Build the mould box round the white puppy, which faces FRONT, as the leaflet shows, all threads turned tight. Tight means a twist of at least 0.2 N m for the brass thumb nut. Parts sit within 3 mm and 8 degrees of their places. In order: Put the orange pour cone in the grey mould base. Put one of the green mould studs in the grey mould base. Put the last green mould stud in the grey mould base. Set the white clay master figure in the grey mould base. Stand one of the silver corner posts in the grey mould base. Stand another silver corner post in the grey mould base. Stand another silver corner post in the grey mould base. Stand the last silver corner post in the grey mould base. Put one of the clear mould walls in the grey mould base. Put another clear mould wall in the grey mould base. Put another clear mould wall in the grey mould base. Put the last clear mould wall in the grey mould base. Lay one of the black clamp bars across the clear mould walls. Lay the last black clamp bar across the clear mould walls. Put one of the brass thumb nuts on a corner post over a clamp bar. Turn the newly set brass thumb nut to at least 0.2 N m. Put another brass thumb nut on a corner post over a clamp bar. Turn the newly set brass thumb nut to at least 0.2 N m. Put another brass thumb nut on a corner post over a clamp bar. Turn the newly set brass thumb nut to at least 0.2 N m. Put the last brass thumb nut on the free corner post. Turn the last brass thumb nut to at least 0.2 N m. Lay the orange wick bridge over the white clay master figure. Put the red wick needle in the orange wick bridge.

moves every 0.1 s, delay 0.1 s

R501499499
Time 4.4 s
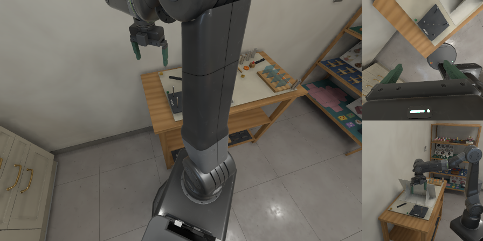C555 R469592388500600500593500464110e505507307

B501498502
B503493506
B507486511
B511478517
B515471523
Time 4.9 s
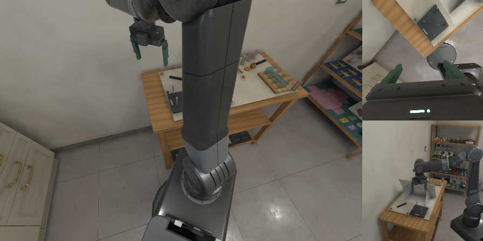C555 R469592388500600500593500464110e505507307

R502500500 B518465528
B521459532
B523454536
B526450540
B529446544
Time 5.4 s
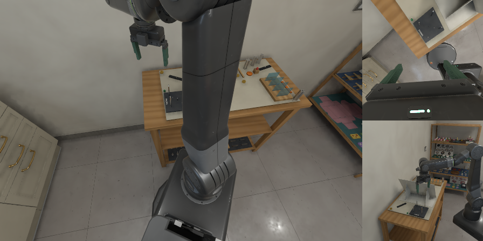C555 R469592388500600500593500464110e503507307

B531443547
B532440548
B533438550
B533438551
B533438550
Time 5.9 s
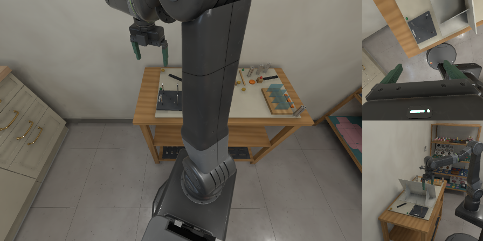C555 R469592388500600500593500464110e502507307

B533439549
B532440548
B530443547
B528446544
B526450540
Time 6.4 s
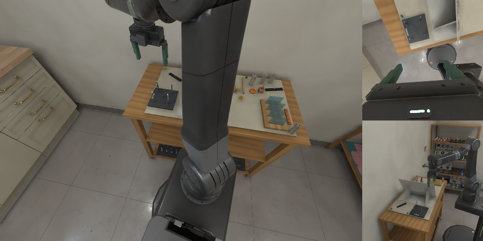C555 R469592388500600500593500464110e502507307

B524454537
B521459533
B518465528
B514472522
B511479517
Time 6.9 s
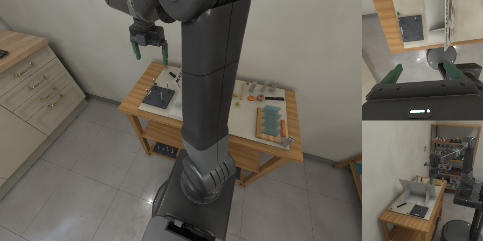C555 R469592388500600500593500464110e503507307

B507486512
B504493506
hold
hold
hold
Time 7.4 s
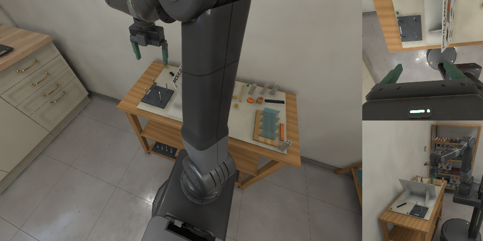C555 R469592388500600500593500464110e505507307

hold
hold
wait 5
R503492499500500500460
R506485500500499500460
R515488502500497500460
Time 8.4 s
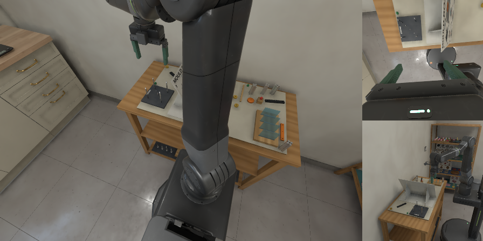C555 R470589388500600500594500465110e506507306

R526498504500495500500
R539511507500492500500
R549521509500489500465
R555527509500488500500
R556528509500488500500
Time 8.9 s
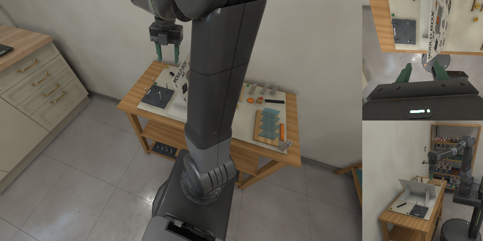C555 R491596392500600500598500481058e510506307

R556528509501488499500
R556528509501488499500
R557528509500488499500
R557528510500488500500
R556528510500488500500
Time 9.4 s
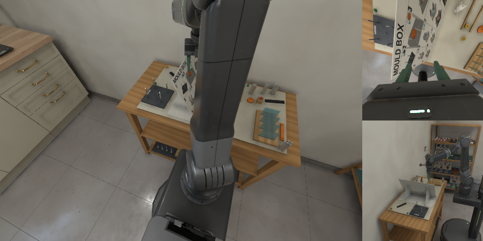C555 R519610397499600500600501501058e514508314

R556528510501488499500
R556528510501488499500
R556528509500488499500
R556528509500488499500
R556528510501488499500
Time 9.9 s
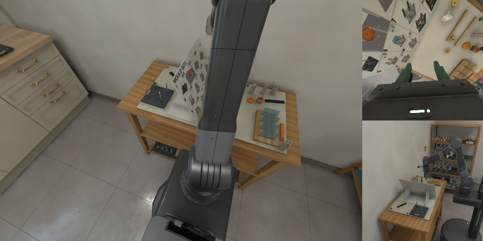C555 R552627403499600499597501526058e525514333

R556528510501488499500
R556528510500488499500
R556528510500488499500
R555528510501488499500
R555528509501488499500
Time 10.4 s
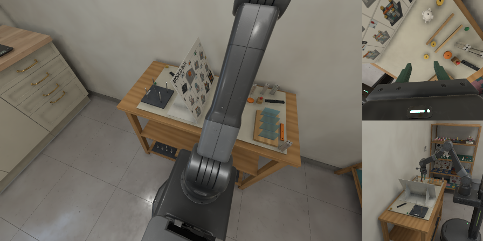C555 R579641408499600500589501545058e538523345

R555529509500488499500
R551533509500489500500
R543537508501491500500
R529538506501494499500
R516536503500496499500
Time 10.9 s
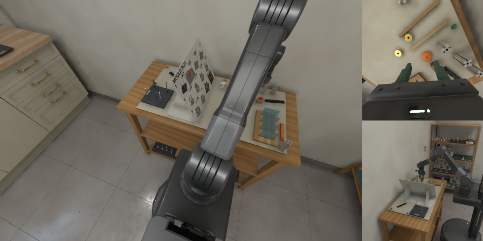C555 R606661412499600500578501562058e558543360

R507527502
R502517500
R499507500
hold
hold
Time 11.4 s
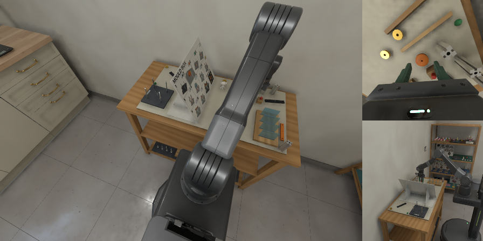C555 R608670413499600500577501564058e561549363

hold
hold
hold
R499498499
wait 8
R499505499
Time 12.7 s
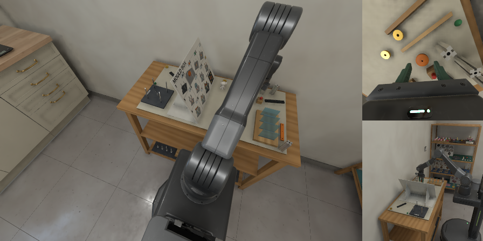C555 R608670413500600500577501563058e561548363

R498511499
R498516499
R499517499
R499513499
R500508499
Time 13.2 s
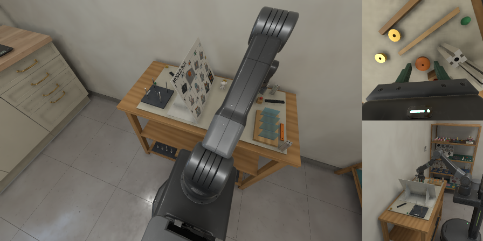C555 R608678413499600500577501563058e563553366

hold
hold
R499499500501500500460
R499499500501500500460
R499499499500500500460
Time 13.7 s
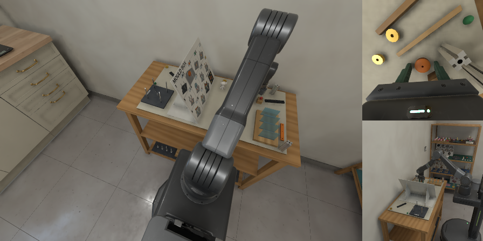C555 R608679413499600500577500563058e563553366

hold
hold
R500499500500500500460
R500499500500500499490
R499500499500500499490
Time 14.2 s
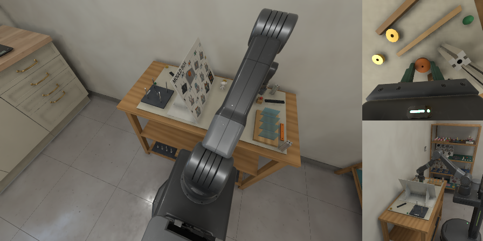C555 R608678413500600500577500563041e563553366

R499499499500500500490
hold
hold
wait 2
R499491499
R496480499
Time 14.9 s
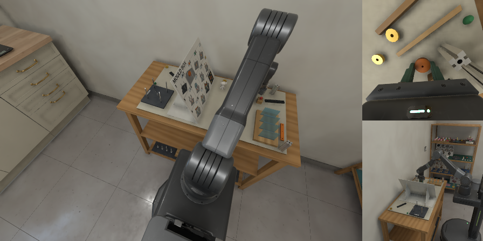C555 R608678413500600500577500563041e563553366

R486466500500499500500
R475457501500497500500
R463454502500496500500
R455455502500496500500
R452456502500496500500
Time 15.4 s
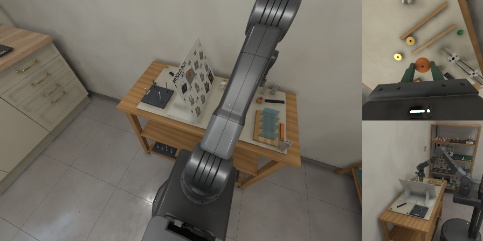C555 R598661413500600500575500566041e553540360

R452457502500495501500
R453457502500495501500
R453457502500495500500
R452456502499495500500
R452456502499495501500
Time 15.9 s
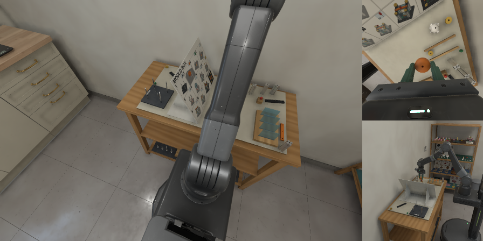C555 R572637415500600501569499572041e536525348

R453457502500496501500
R453457502500496501500
R453457502500495500500
R452457502500495500500
R450460501500495501500
